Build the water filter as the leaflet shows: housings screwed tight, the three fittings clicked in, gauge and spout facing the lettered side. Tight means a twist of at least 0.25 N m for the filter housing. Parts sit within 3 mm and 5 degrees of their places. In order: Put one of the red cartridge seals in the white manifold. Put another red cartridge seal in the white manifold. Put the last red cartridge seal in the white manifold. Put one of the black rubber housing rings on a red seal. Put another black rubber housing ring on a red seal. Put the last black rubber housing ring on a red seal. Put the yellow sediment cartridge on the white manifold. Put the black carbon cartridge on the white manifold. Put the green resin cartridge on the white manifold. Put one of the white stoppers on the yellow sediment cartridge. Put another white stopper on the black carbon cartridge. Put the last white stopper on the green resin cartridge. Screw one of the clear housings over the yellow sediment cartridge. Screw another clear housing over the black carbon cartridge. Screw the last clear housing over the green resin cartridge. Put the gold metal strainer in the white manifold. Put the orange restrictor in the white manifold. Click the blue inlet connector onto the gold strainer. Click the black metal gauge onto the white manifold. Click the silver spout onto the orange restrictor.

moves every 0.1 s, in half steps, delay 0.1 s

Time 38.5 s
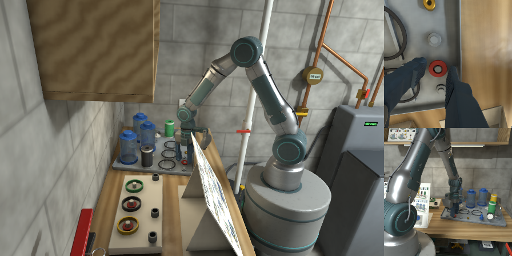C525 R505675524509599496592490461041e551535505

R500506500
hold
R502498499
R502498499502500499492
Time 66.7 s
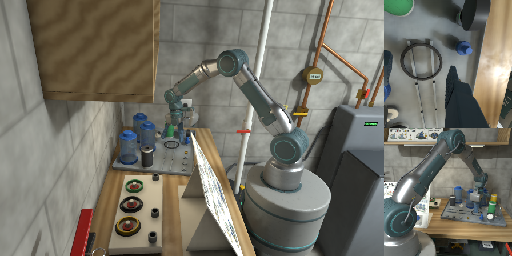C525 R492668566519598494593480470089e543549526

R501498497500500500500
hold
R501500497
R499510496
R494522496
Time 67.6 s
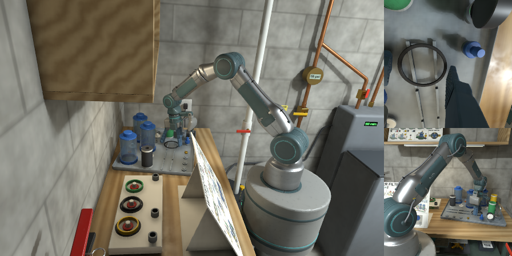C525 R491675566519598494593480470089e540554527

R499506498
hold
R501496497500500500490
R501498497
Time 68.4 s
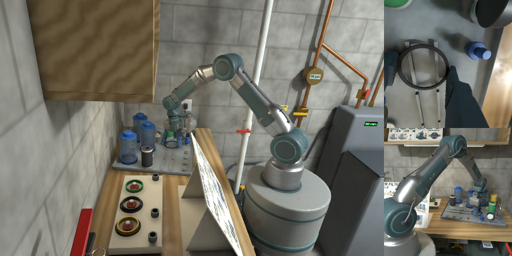C525 R490676566519598494593480470082e540554527

R501482497
R501474497
R501472497
R501482497
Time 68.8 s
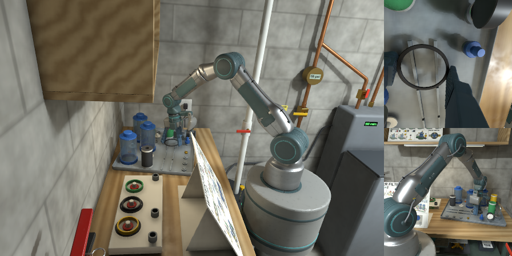C525 R490672566519598494593480470083e541552526

hold
hold
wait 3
R501498496
hold
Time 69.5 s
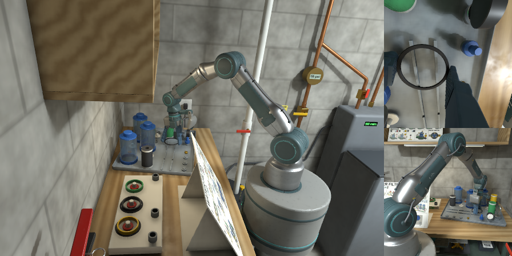C525 R490672565519598493593480470083e541552526

hold
hold
R501476496
R499452490
R495426470
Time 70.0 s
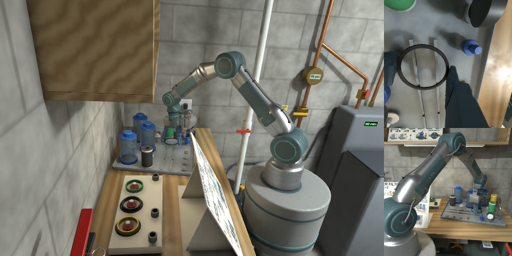C525 R490669565519598494593480470083e543550525

R488414449
R480420425
R473440404500500500500
R471460392
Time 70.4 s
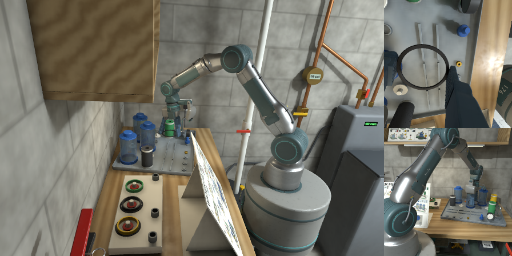C525 R487652552519598494593480470083e546541514

R470474386
R467484384
R469492384498500501500
R469496384499500503500
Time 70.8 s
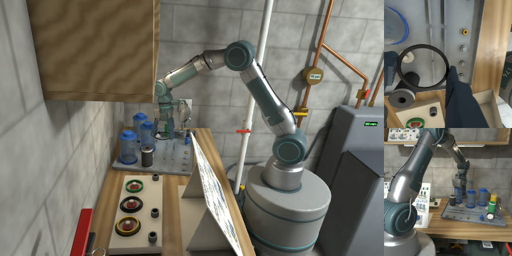C525 R480648528519598495593480470083e545538502

R469498384
R469498384
R469500384
R468502386
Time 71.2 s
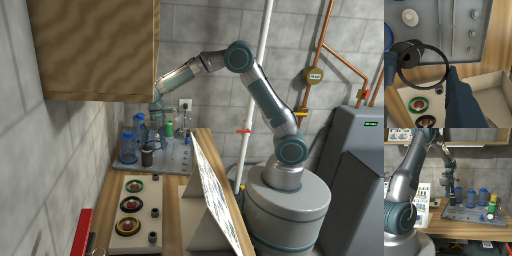C525 R473647502518598495593481470083e542538491

R468506386499500503500
R470514386
R473524389
R475542401
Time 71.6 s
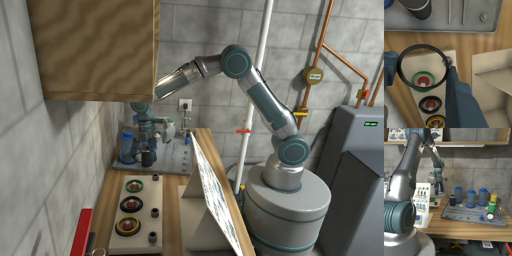C525 R466650477518598496594482470083e537543480

R478558419
R487558452
R496548480
R501526497
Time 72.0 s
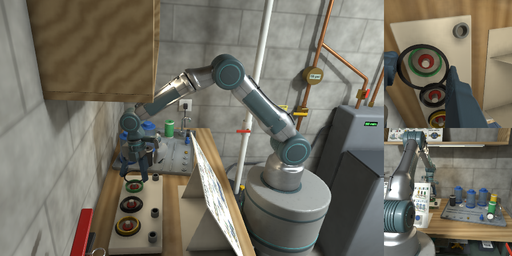C525 R461662462518598495594481470083e530550474

R503506501499500503500
hold
hold
hold
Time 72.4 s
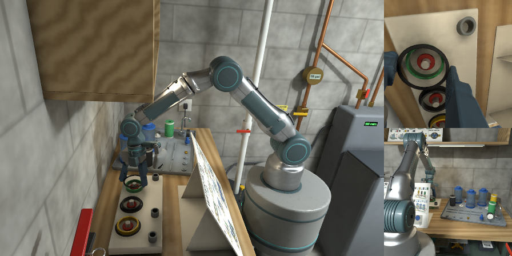C525 R461664462517598495594482470083e530550474

hold
R503498503
R504498505
hold
hold
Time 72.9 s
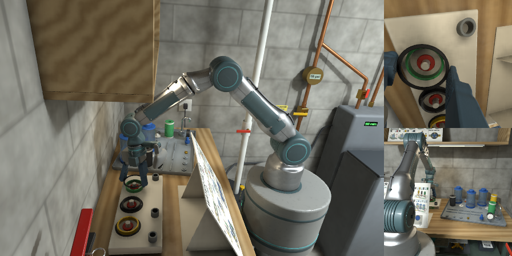C525 R461664463517598495594482470083e530550475

hold
R501510502501500502500
R501522504503500503500
R503526503
R503518501500500500510
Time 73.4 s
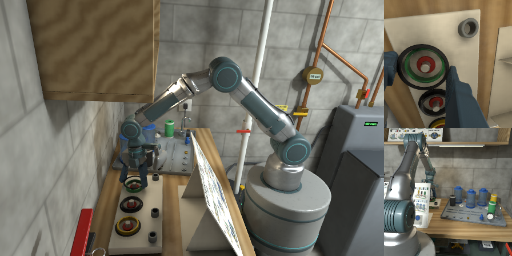C525 R461668463516599496594483470083e529551474

R503508501
hold
hold
hold
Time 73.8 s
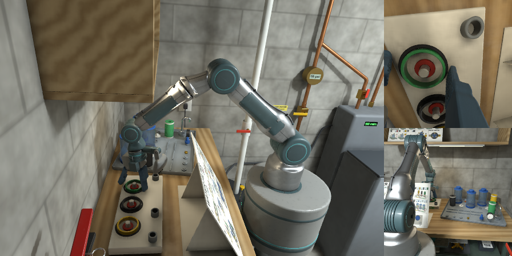C525 R461670463516599496594483470090e528552474

hold
R504496499
hold
R504496501
hold
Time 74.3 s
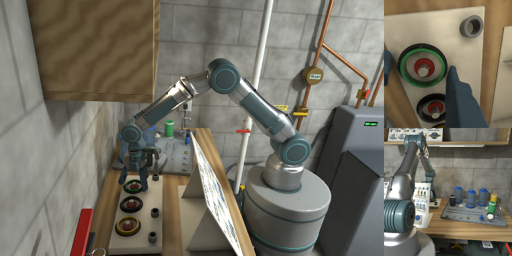C525 R462670463516599496594483470090e528552474

hold
R505478509503498501500
R509458522504496501500
R517440549509494501500
R526434578513490502497
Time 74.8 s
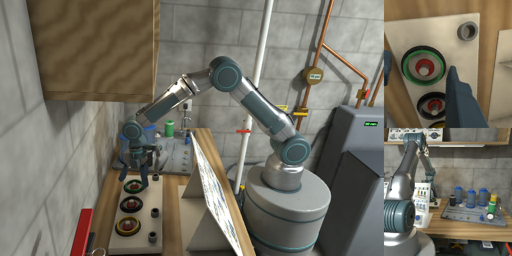C525 R463664466516599498595484471090e533547476

R522436598515486502500
R513446610513482503494
R503456616511482504500
R497460619511484504500
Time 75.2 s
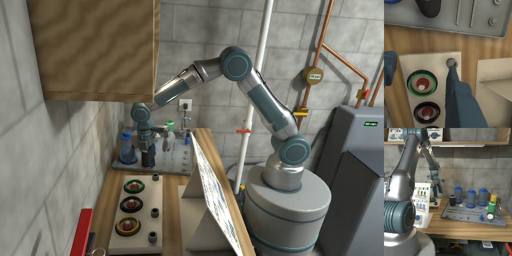C525 R466652488513599509598489481084e540540483

R494464619511484506500
R491466620511482507495
R487468620509482505500
R485470621508484505500
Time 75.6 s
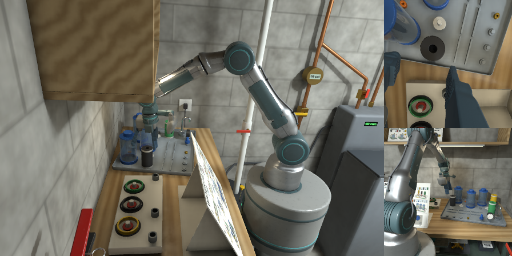C525 R464644513507598517600494493079e543538492

R483472621508484506500
R484472620510482506495
R483474620510482506500
R483476619510484504497
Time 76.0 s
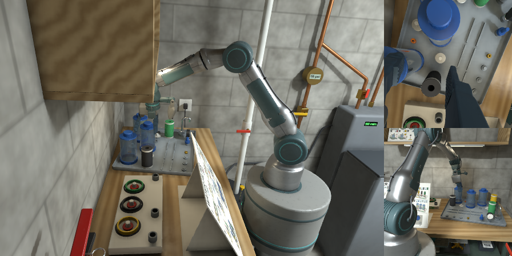C525 R460639539501597522600498506074e543539502

R481480621510484505500
R477482620510482505500
R476484620509482505500
R474486619511482506496
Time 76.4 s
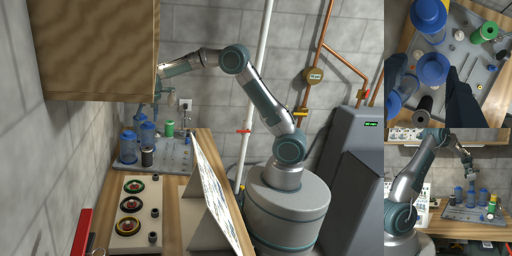C525 R455635566495596527598500518071e541545512

R472492619511482506500
R468500618511482505500
R463514614512482503500
R456526608513482504497
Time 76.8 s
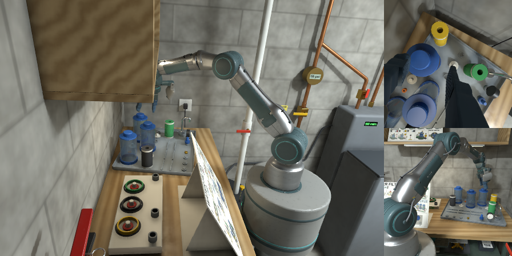C525 R448634591488594532595502532067e535557525

R451536599513484505500
R451542588511484504500
R460538568510486502500
R473526545508492502500
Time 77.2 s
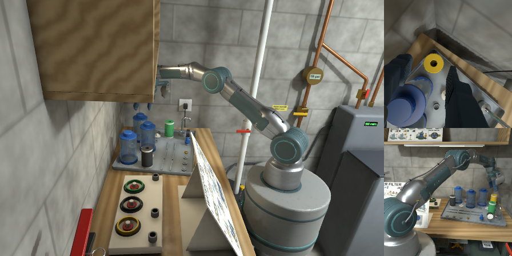C525 R438642613482591537590500543064e527579536

R486510520505496503500
hold
hold
hold
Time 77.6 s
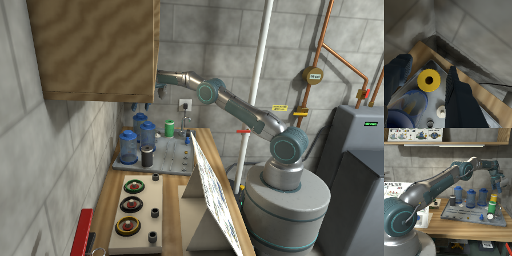C525 R435645617480590539589500546064e526585538

hold
hold
R503498495
R503498490
hold
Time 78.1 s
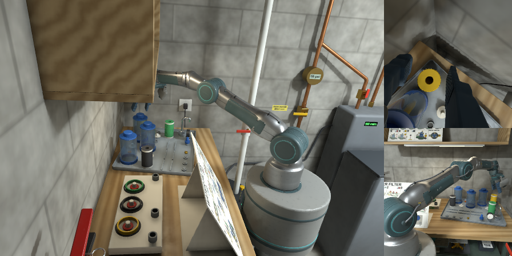C525 R435645617480590539589500546064e526584537

hold
hold
R501512494
R500528491502500501500
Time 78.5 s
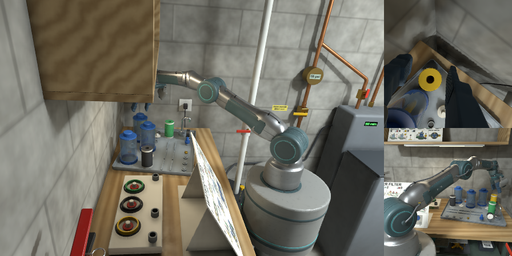C525 R435646616480590539589500546064e526584537

R500544491
R500548491
R501548494
R502540496
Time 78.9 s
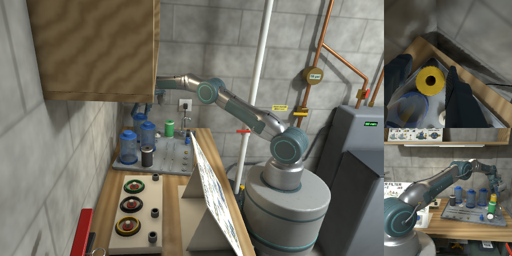C525 R434657615480590539589500546064e525585537

R502528496
R500518496
R501508494
hold
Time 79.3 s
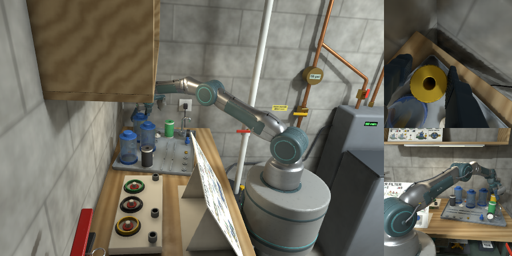C525 R434662615480590540589500545064e525587537

R502498496
R502498496500498500480
hold
hold
